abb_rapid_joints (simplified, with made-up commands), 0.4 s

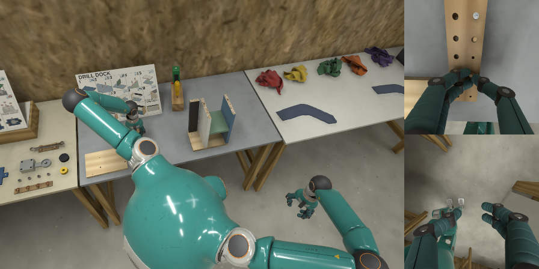R joints 120 87 -117 122 -74 68 -41, 369 -302 194, 0 1 -100, 0 -100 -1, 36, tips 0 -27 145, 12 26 147, -12 26 146. L joints 82 124 -120 120 -88 46 -25, 178 544 49, 0 -1 -100, 86 -51 0, 0, tips 0 8 146, 12 -10 147, -12 -4 146. Torso joints 486. Base. Camera -230 -227 1235, 46 36 -81, 69 -73 7
T_ROB_R: MoveAbsJ [120.0,86.7,-117.2,121.8,-74.3,67.7,-40.8], v10, fine, tool0;
T_ROB_R: g_MoveTo 36.0;
T_ROB_R: Set_thumb [0.0,-27.1,145.3];
T_ROB_R: Set_index [11.5,25.9,146.6];
T_ROB_R: Set_middle [-11.5,26.3,146.4];
T_ROB_L: MoveAbsJ [81.8,124.2,-120.4,119.8,-88.4,45.6,-25.0], v10, fine, tool0;
T_ROB_L: g_MoveTo 0.0;
T_ROB_L: Set_thumb [0.0,7.7,145.6];
T_ROB_L: Set_index [11.5,-9.7,147.2];
T_ROB_L: Set_middle [-11.5,-4.0,145.6];
Set_torso [486.1];
Set_base [0.0,0.0,0.0];

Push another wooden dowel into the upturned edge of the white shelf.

T_ROB_R: Set_thumb [0.0,-26.6,145.3];
T_ROB_R: Set_index [11.5,25.8,146.7];
T_ROB_R: Set_middle [-11.5,26.5,146.5];
T_ROB_L: MoveAbsJ [81.9,125.3,-119.3,120.3,-87.9,47.0,-25.5], v20, fine, tool0;
T_ROB_L: Set_thumb [0.0,3.3,144.1];
T_ROB_L: Set_index [11.5,-3.7,145.1];
T_ROB_L: Set_middle [-11.5,-3.5,145.5];
